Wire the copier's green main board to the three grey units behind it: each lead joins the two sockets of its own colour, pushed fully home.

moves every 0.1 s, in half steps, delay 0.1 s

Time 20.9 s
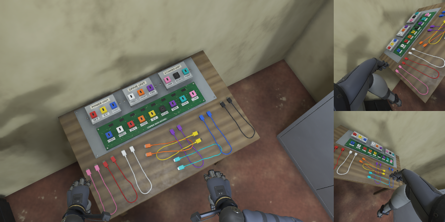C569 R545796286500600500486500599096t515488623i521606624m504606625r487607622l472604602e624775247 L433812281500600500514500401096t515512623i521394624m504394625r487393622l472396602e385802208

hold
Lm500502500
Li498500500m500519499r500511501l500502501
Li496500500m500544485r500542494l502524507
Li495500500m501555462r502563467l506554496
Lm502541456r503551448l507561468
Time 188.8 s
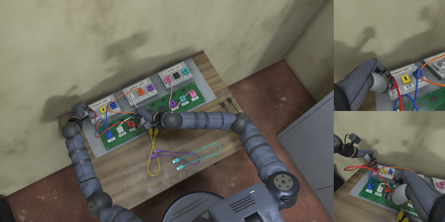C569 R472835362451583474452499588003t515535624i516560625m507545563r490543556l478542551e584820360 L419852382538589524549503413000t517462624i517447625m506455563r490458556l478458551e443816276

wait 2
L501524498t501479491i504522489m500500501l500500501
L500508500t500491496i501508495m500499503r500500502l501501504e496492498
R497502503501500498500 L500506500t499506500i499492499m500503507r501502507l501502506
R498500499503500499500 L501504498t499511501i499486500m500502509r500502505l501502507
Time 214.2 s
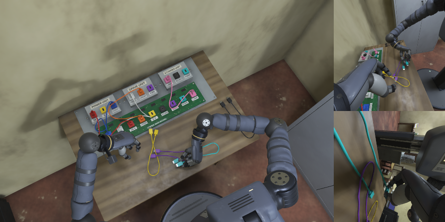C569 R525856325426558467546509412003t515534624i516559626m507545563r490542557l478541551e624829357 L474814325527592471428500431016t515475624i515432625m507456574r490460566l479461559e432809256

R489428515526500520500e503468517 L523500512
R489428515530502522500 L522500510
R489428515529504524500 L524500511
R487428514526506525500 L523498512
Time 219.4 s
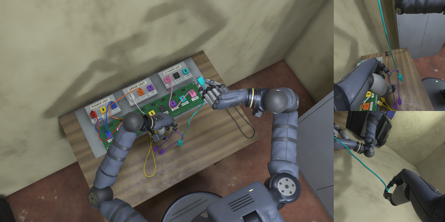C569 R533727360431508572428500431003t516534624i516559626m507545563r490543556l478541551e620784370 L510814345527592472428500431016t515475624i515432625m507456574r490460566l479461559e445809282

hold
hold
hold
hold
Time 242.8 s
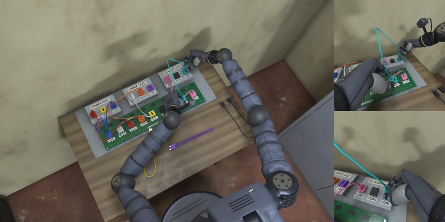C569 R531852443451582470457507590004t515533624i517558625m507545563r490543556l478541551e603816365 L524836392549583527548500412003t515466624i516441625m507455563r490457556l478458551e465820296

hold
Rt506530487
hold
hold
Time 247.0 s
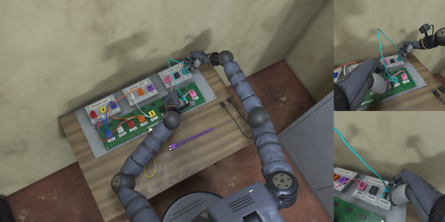C569 R532854443449582473452499588003t517533624i516559625m507545563r490543556l478541551e603818364 L525836392549583527548500412003t515466624i516441625m507455563r490457556l478458551e465820296

R502528495498498499500e507508494
R502532495e505506498
R504536495i507466481
hold
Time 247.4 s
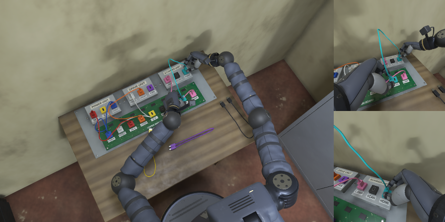C569 R532855443448581473451498587003t518534624i516559625m507545563r490543556l478541551e604818364 L525836391549583527548501412003t515466624i516441625m507455563r490457556l478458551e465820296

R500528496
hold
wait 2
R499516497t500518494i503481493
R498506499t500501500i500499500 L501502503499500502500
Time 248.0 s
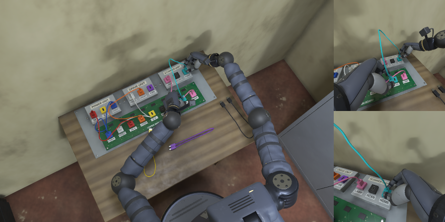C569 R532856443448581473451498587003t518534624i516559625m507545563r490543556l478541551e604819364 L525836391549583527548500412003t515466624i516441625m507455563r490457556l478458551e465820296

R498504499499500497500t500499500i500501500
Rt501498500i500503500 L499500502498500504500
R502500501t501497499i500503499 L499500502498500504500t506465483i507533483
R507490503t499495500i499505500m500500502r500499502l500499502 L501500503498498504500
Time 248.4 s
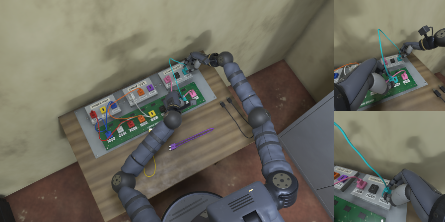C569 R532856443450582472451499587007t518531624i516562626m507545563r490543556l478541551e604818364 L525836392547584527548501412003t515466624i516441625m507455563r490457556l478458551e465819296

R514476508m500498506r500497503l500499504 L501500503498498505500
R521462512t498497500i500503500m500499504r500498506l500499503 L501500507498498505500
R523446512m499499507r500499504l501499505 L503502512498498504500
R521432512 L505504513497500503500
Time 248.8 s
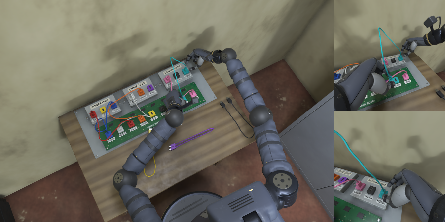C569 R535850445450582472451499587013t516527624i515567625m507544567r490540560l478540555e605816365 L525836393544586526550501413003t515466624i516440625m507455563r490457556l478458551e466818298

R516416507t499500500m499500505r500500502l501499504 L502504514498500505500
R510406502m500500502r500500502l500500502 L502504514498498505500
R505402498501500498500m500500502r500500502 L504504515498498504500
R504406491m500500502r500500502l500500501 L502502516498498504500
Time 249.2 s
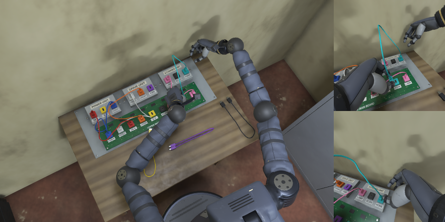C569 R539831446450582472451499587014t515527624i515567625m506543573r490540563l479539559e608809368 L526837397541588524550500413003t515466624i516440625m507455563r490457556l478458551e470816301

R511422474r500500502 L502502516498500504500
R524444456r500500502e560504494 L504504515498500505500
R537470436 L504504515498498505500
R547490420 L504504515498498504500
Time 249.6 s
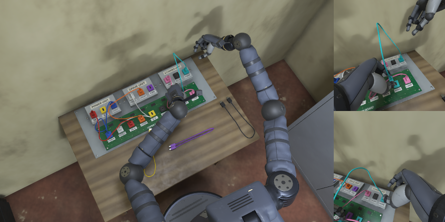C569 R542816439450583473451499587014t515527624i515567625m506543574r490540566l478539560e615805368 L526838400538590522551500414003t515466624i516440625m507455563r490457556l478458551e473814303

R548510421498500499500 L502512514498498504500
R546528426 L504524515498498504500e514492508
R546546437 L502540516498500504500e508486508
R545558448 L502552514498500504500t504465482i507535481e504486506
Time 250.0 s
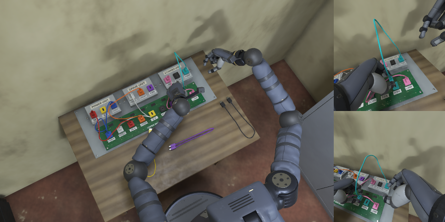C569 R553819423451583474452500588014t515527624i515567625m506543574r490540566l478539560e635813361 L527842404535591522552501414003t515466624i516440625m507455563r490457556l478458551e477813306

R542558455500500500500 L502554510e504490506
R537552462 L501544507e501492503
R526538472 L499530502e501494503
R516524483 L500518500e499494502
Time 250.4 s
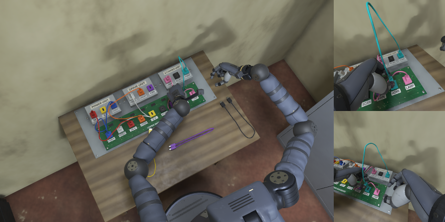C569 R562831413451583474452499588014t515527624i515567625m506543574r490540566l478539560e650817352 L527853406534592521552501414003t514465624i516440625m507455563r490457556l478458551e477810307

R508512492
hold
hold
L498500499
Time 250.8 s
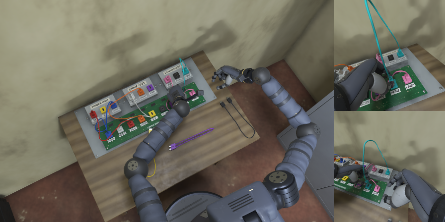C569 R563833412451583474452499588014t515527624i515567625m506543574r490540566l478539560e654817349 L527855406534592521552501414003t514465624i516440625m507455563r490457556l478458551e477809307

hold
hold
hold
hold
hold
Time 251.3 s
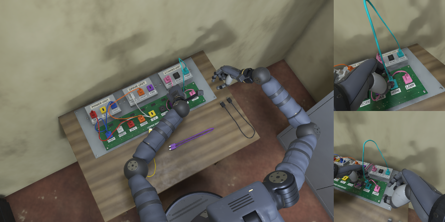C569 R563833412451583473452500588014t515527624i515567625m506543574r490540566l478539560e654817349 L527855406534592521552501414003t514465624i516440625m507455563r490457556l478458551e477810307

hold
R500502500
hold
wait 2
L503506499500496500500
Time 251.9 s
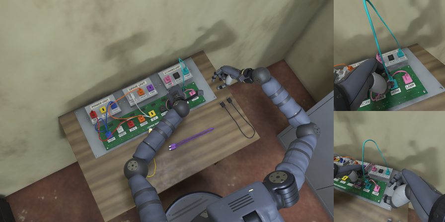C569 R563834412451583473452500588014t515527624i515567625m506543574r490540566l478539560e654818349 L527855406534592521552501414003t514465624i516440625m507455563r490457556l478458551e477810307

L503514499502490501500e505496502
L501518498502490501500e505492504
L500514500500492500500e505496502
L498512499e504500502
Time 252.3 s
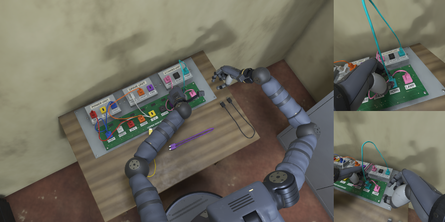C569 R563834412451583473452500588014t515527624i515567625m506543574r490540566l478539560e654817349 L527858406532592524557501418003t513465624i516440625m507455563r490457556l478458551e478809308

L498510499
L498510499
L499512497
hold
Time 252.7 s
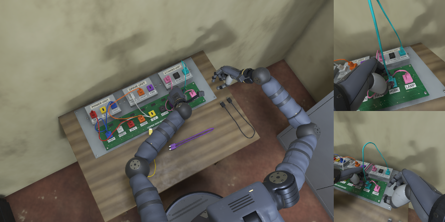C569 R563834412451583474452500588014t515527624i515567625m506543574r490540566l478539560e654817349 L527858406532592524558501418002t513465624i516440625m507455563r490457556l478458551e479809308

R500500500
L500510500
hold
hold
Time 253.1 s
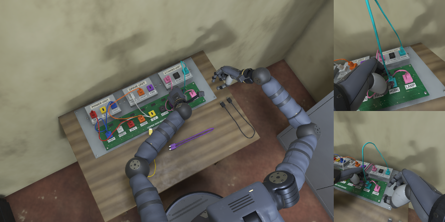C569 R563833412451583474452499588014t515527624i515567625m506543574r490540566l478539560e654817349 L527858406532592524558502418002t514465624i516440625m507455563r490457556l478458551e479809308

hold
L498514499
R499500502 L497518497498498499500
L497520497497496497500
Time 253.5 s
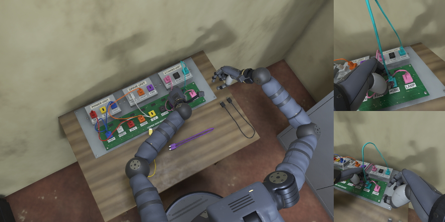C569 R563833412451583474452499588014t515527624i515567625m506543574r490540566l478539560e654817349 L527859406532591524558502418002t514465624i516440625m507455563r490457556l478458551e479809308

L499524497
L498526499
L498528499
L499522497
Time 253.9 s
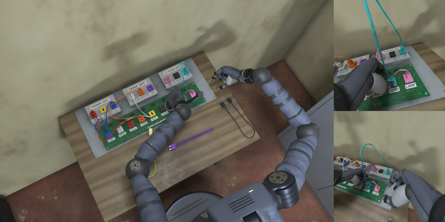C569 R563833412451583474452499588014t515527624i515567625m506543574r490540566l478539560e654817349 L527860406533591525559500419002t514465624i516440625m507455563r490457556l478458551e479810307

hold
hold
hold
hold
hold
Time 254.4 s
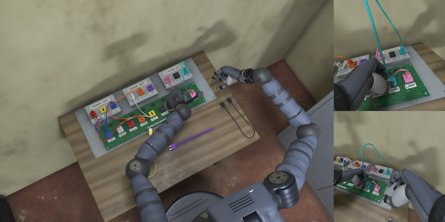C569 R563833412451583474452499588014t515527624i515567625m506543574r490540566l478539560e654817349 L527860406533591525559501419002t514464623i517440625m507455563r490457556l478458551e479811307

hold
hold
R502502490503496499500t500504500i500496500 L500514500t504469486i505532484m500501501l500500501
R506502472507494499500 L500506500t502485494i502517493m500501504r500500503l500500503
R510500448514490498500i500495500 L500506500t501503500i499499499m499501508r500502505l500501505
